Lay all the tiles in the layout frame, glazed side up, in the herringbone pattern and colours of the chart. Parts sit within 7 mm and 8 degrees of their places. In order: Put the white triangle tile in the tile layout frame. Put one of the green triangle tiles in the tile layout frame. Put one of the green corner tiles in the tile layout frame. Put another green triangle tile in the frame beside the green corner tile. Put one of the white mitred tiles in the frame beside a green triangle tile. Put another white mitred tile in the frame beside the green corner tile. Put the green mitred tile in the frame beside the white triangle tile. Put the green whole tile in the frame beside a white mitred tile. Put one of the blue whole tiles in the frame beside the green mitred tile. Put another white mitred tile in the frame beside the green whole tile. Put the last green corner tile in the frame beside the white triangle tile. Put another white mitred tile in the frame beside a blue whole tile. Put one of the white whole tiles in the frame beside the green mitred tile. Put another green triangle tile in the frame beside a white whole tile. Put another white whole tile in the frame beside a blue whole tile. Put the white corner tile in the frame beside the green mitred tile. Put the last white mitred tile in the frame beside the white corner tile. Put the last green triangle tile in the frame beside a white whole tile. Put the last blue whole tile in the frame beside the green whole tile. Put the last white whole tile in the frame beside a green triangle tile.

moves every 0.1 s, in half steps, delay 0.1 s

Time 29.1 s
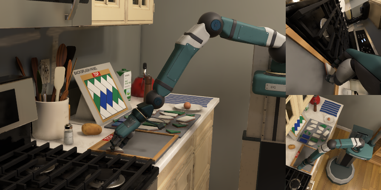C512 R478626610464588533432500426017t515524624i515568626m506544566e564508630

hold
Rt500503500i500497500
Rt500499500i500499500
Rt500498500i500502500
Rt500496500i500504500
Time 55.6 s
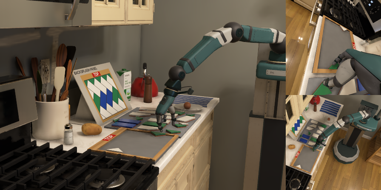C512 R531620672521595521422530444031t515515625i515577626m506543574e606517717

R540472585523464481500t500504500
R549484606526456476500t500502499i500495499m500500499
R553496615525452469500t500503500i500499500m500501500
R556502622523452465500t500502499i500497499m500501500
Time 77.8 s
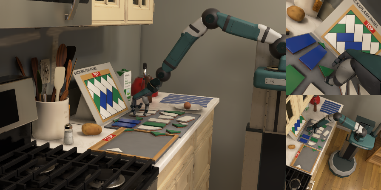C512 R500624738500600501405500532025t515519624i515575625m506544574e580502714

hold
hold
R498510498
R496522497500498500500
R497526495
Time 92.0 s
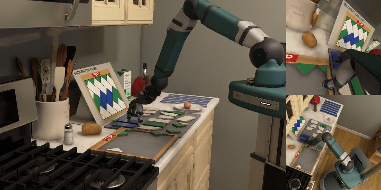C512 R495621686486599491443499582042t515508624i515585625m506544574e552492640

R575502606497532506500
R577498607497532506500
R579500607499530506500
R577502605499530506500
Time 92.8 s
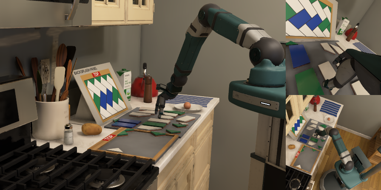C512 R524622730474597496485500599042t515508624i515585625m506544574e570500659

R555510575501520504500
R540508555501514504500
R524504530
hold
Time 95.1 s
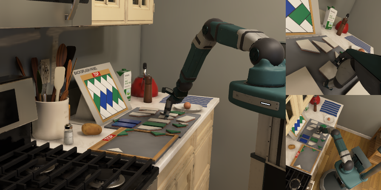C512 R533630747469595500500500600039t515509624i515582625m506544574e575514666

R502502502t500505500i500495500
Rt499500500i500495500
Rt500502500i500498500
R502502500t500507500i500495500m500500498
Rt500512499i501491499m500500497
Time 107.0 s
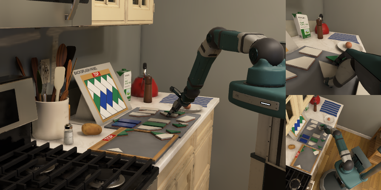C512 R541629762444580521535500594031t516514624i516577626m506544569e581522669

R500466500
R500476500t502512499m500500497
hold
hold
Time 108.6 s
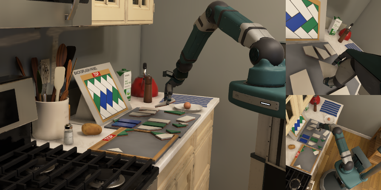C512 R534609743486599493480504598032t516514625i515576625m506545563e576496660

R469498441493442467500
R471500441491442468500
R471502441490442470500
R471500441490442470500
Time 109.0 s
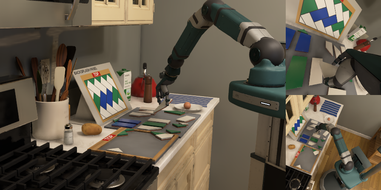C512 R529608730515598488445519581032t516514625i515576625m506545563e571494656

R471500441490440472500
R472500441490440474500
R475502440489440476500
R475502440489438478500
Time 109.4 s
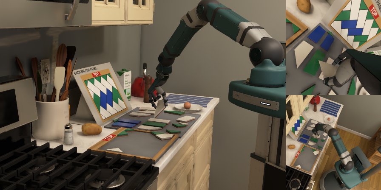C512 R524609718539592494421537550032t516514625i515577625m506545563e565494653

R475500440489438480500
R475500440489438480500
R477500440489438482500
R479502440487438482500
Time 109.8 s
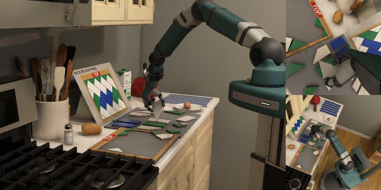C512 R519609706552585509415552508032t516514625i515577625m506545563e559494649

R481502440486438484500
R481500440486438484500
R481500440484438485500
R483500441484438485500
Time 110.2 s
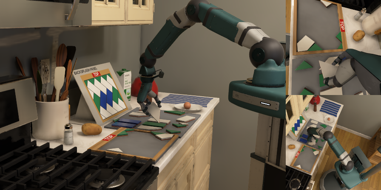C512 R515609694554580526428560466032t516514625i515577625m506545563e554494644

R483500441482438487500
R485500441481438489500
R484502443479438489500
R484504445479440489500
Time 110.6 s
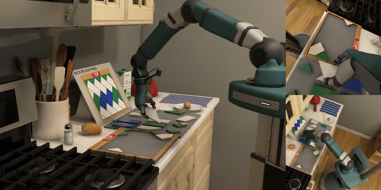C512 R511609682546579540458559431032t516514625i515577625m506545563e548495639

R484504445477440490500
R486506443477440490500
R486508443475440492500
R484508445473440492500
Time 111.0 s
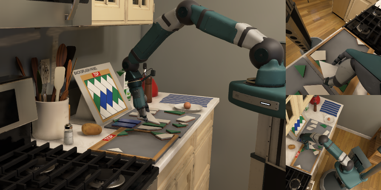C512 R507610670533583544498548412032t516514625i515577625m506545563e543497634

R484508447473440492500
R484510447471442494500
R484512447469442493500
R483512449467444493500
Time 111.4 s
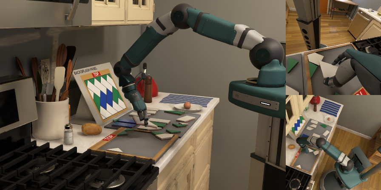C512 R503612658519591538539529413032t516514625i515577625m506545563e538501628

R483514451467446493500
R483516455469452493500
R487514464474462496500
R492510472480472497500
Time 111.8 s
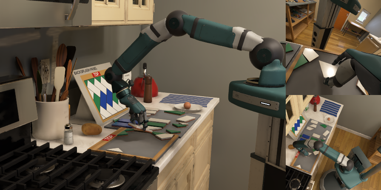C512 R499615647511597521572507431032t516514625i515577625m506545563e533508624

R496504485490486499500
R499500496496496499500
hold
hold
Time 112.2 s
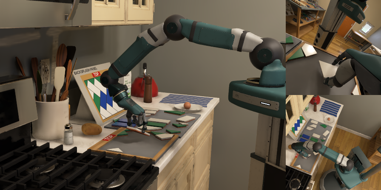C512 R497617643510599514580500440032t516514625i515577625m506545563e531511622

R500500500
R500500500
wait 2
R500506500
R500514500
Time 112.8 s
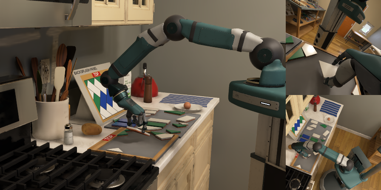C512 R497617643510599514580500440032t516514625i515577625m506545563e531511622

R498518498
R498516498
R498510500
R500508500500500502500
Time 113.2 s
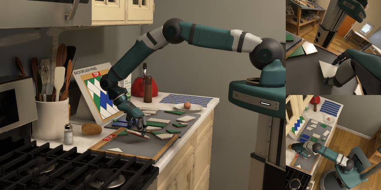C512 R497621643511598514580500440032t516514625i515577625m506545563e530514622

R498512498
R497516493502500500500
R495520493
R495520493
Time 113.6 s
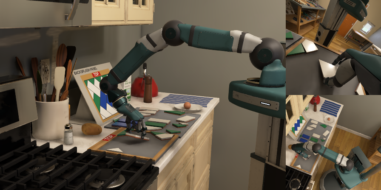C512 R496623642510598515580500440032t516514625i515577625m506545563e530516622

R497522495500500498500
R498520498
R500514498
hold
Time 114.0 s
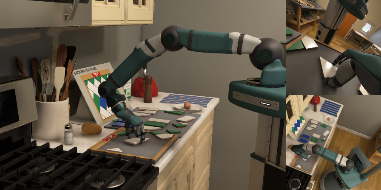C512 R496628641511598515580500441032t516514625i515577625m506545563e529521621

R500500500
hold
Rt500509499i501492499
Rt500503500i500497500
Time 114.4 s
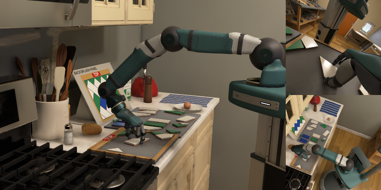C512 R496628641511598515580500441032t516514625i516577625m506545563e529522621

Rt500499500i500501500
Rt500497500i500503500
Rt500495500i500505500
Rt500494500i500506500m500499505
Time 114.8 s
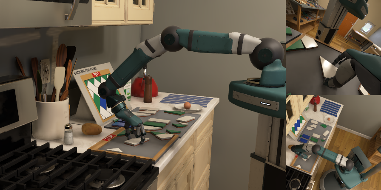C512 R496628641511598515580500441035t516512625i515579625m506545563e529522621

Rt499497500m500500506
Rt499500500i500502500m500500506
Rm500500506
Rm500499505
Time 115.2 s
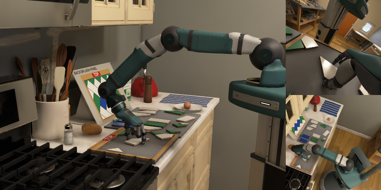C512 R496628641511598515580500441041t515508625i515584626m506544570e529522621

hold
hold
R500486500
R500472500
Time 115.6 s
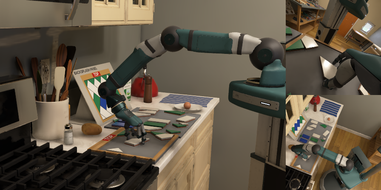C512 R496628641511598515580500441040t515509625i515584626m506543574e529522621

R500470500504504501500
R502474498508508501500
R500460498521522505500
R501448496533536509500
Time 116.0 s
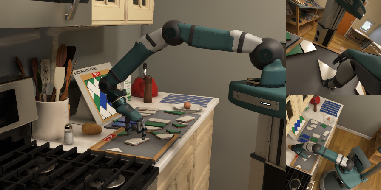C512 R496622641511598519578503437040t515509625i515584626m506543574e529516621

R501462494539546512500
R501486494538552514500
R498500498536556516500
R498502500534558517500
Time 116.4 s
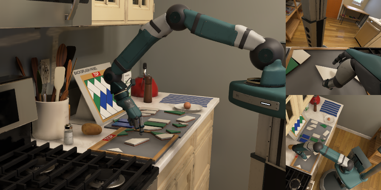C512 R496615641513590541550530419040t515509625i515584626m506543574e532502618

R500502502532560517500
R500500502528560518500
R500500502525560520500
R497500504521560521500
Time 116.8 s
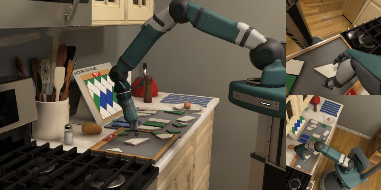C512 R496615641523582553507553415040t515509625i515584626m506543574e535495616

R499500504519562521500
R499500504517562523500
R499500504513562522500
R499500504511564524500
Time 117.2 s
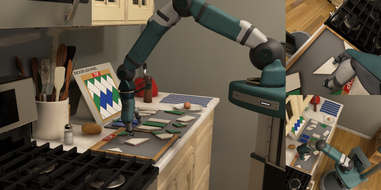C512 R496615642534579550462561430040t515509625i515584626m506543574e538489616

R499498504508564526500
R499498504506564527500
R499498504504562527500
R501500504500562528500
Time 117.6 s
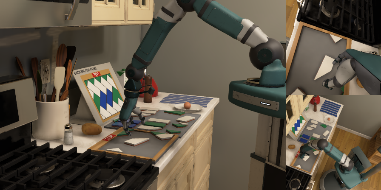C512 R496615642540584537425553460040t515509625i515584626m506543574e541484617

R501502504500562528500
R503504505496560530500
R505506505495560532500
R505510505493560533500
